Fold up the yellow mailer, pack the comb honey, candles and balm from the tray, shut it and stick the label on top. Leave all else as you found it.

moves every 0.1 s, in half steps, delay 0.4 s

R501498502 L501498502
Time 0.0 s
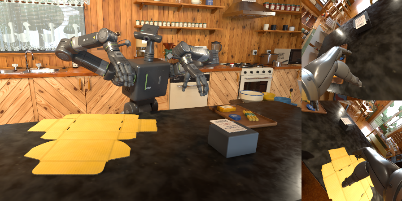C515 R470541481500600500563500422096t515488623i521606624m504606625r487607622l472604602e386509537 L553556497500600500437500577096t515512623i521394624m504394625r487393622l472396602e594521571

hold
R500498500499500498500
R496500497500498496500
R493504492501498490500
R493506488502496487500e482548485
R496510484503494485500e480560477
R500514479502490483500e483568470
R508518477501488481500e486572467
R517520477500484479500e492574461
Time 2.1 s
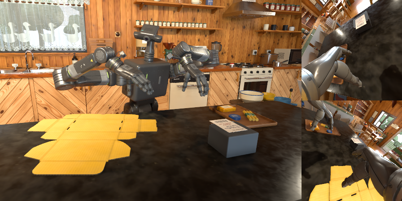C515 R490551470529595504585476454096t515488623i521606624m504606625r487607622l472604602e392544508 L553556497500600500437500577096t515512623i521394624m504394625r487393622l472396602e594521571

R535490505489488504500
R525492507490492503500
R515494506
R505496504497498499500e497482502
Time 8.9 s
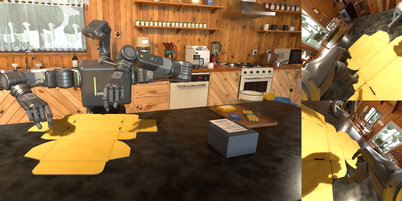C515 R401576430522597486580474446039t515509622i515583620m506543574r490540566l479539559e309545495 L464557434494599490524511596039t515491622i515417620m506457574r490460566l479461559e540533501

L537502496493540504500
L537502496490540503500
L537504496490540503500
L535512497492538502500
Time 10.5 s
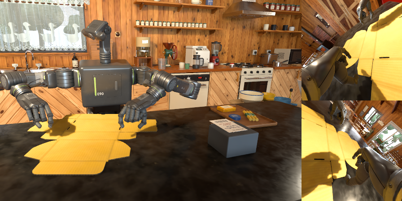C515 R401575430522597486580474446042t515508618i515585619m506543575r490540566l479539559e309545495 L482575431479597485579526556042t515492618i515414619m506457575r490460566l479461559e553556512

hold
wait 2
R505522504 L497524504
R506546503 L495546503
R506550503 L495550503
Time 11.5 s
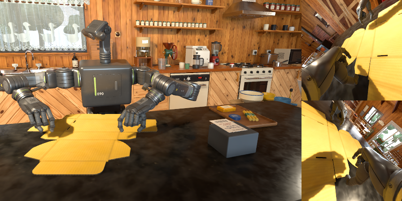C515 R402582430522597486580474446042t515508618i515585619m506543575r490540566l479539559e309546495 L481582431479597485579525556042t515492618i515414619m506457575r490460566l479461559e553560513

hold
R504498500t502498501 L498500501t501501501
R507498501 L495498503
R510498501 L492498502
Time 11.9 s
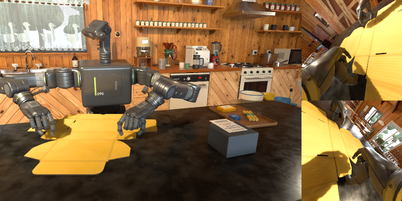C515 R402583430522597486580474446041t514509617i515585619m506543575r490540566l479539559e309546495 L481583431479597485579525556041t514492617i515414619m506457575r490460566l479461559e553560513

R513498502 L489500501
R514498504 L489500501t502500500
R516498500 L492500502499498503500
R529500486499496498500t503501500 L508500498499496503500
R547500469499492498500e531496446 L527500492501492502500
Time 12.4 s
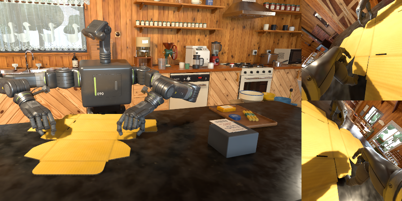C515 R402583430521597486580474446042t514507618i515585619m506543575r490540566l479539559e309546494 L480583431480597485579525556042t514492618i515414619m506457575r490460566l479461559e552560513

R567502451499488498500t505504499 L548502484501488502500t504497499
R577502441499486498500t505506499 L562502479499486503500
R584502437499484498500t506507499 L568500478499484503500t505496499e516494521
R586502436499484498500t506508499 L569500480499482503500
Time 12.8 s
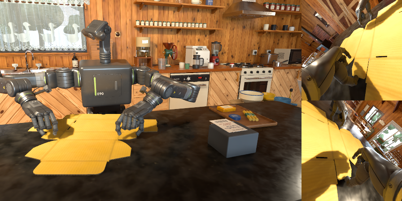C515 R405583429521597486580475446046t513504619i515585619m506543575r490540566l479539559e311547492 L480583431480597485578525557044t513495619i515414619m506457575r490460566l479461559e552560512

R588500437498484497500t507508498 L569500480499482503500t506495499
R588500439500484496500t507508498 L569500480499482503500
R589500441500484496500 L568500478499482503500t507495499
R587498442500486496500t507508498 L566500479498482501500t507494499
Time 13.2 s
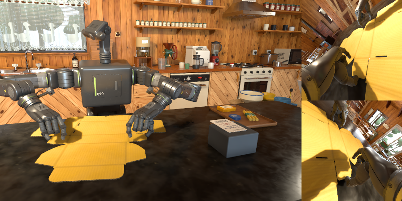C515 R417583419521597488585475454046t513504619i515585619m506543575r490540566l479539559e321546477 L491583427481597483574525563044t513494618i515414619m506457575r490460566l479461559e554560515

R580498450498486497500 L556500482498484501500
R570498461498490497500t507507498 L542500485499488503500t506494498
R546498479498494497500 L520500491499492503500
R527498494
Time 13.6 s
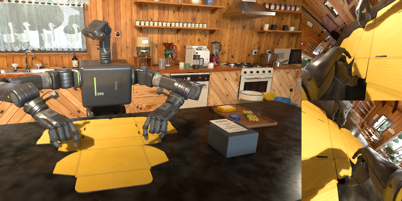C515 R431583406523597491590475464043t513506618i515585619m506543575r490540566l479539559e336547463 L505583423483597481566525571044t513494618i515414619m506457575r490460566l479461559e557559518

Rt508507498 Lt507494498
R511498508501500497500
Rt508507497
R513498507
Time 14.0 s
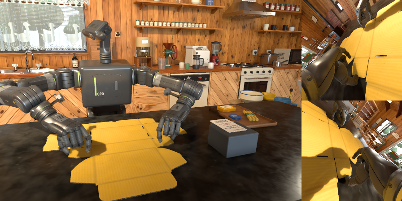C515 R442583397523597492592475471042t514507618i515585619m506543575r490540566l479539559e349549456 L516583420485597480560525576042t514493618i515414619m506457575r490460566l479461559e558559519

hold
R516494507 L491496500
R518492508t508506498 L491492500
R521486509 L490488499t508494499
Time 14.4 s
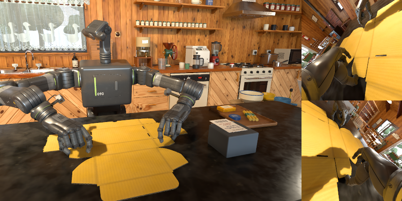C515 R442583397523597492592475471042t514508618i515585619m506543575r490540566l479539559e349549456 L516583420485597480560525576042t514493618i515414619m506457575r490460566l479461559e558559520

R519478510e508486498 L487480498
R518472511t508506498 L484472500t509493498
R518468511 L481468499
R520468512t507506498 L478468498t509492497
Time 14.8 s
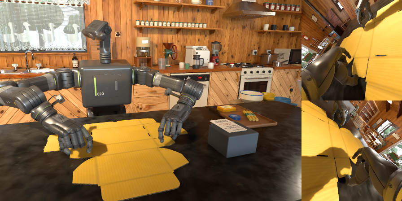C515 R443583397523597492592475471041t514508618i515585619m506543575r490540566l479539559e350549455 L516583420485597480560525576042t514493618i515414619m506457575r490460566l479461559e558559520

R522466511 L476468495t509492497
R527466512 L471466493
R530468513 L466468492t508492498
R536470514t506505499 L460470490
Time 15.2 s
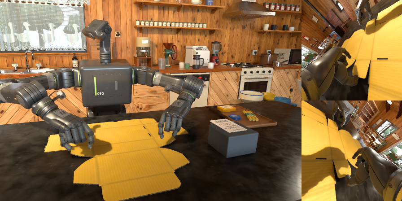C515 R444578397523597492592475471042t514508618i515585619m506543575r490540566l479539559e351546455 L516578419485597480560525576043t513493618i515414619m506457575r490460566l479461559e557556519

R538478515t506503499 L459478489e489484481
R540482514t505501500 L456484488
R543486515 L458490487t504500500
R518488508t503498501 L479490496t502502502
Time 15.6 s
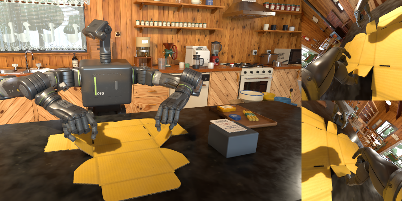C515 R448571398524597492592475471039t515511617i515585619m506543575r490540566l479539559e353544454 L513571419485597480560525576040t515490617i515414619m506457575r490460566l479461559e556554517

R481484499t502497502e487492505 L518486508t501504502
R444500486t501496502e466504512 L556502519t500505502
R430528477t498497501e461520513 L574530521t498505501
R440562479t497498500e467538511 L564560519t496504501
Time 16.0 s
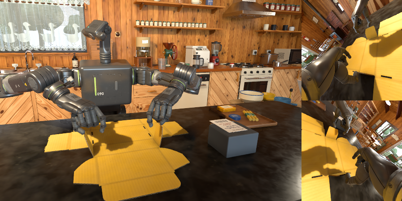C515 R454567400524597492592475471037t517512616i515585619m506543575r490540566l479539559e357541453 L505567416485597480560525576035t519485615i515414619m506457575r490460566l479461559e554550513

R461572483t497499500e482538505 L540570510
R491558496 L508558502t497501500
R517538506 L482540496
R534514515 L464514493
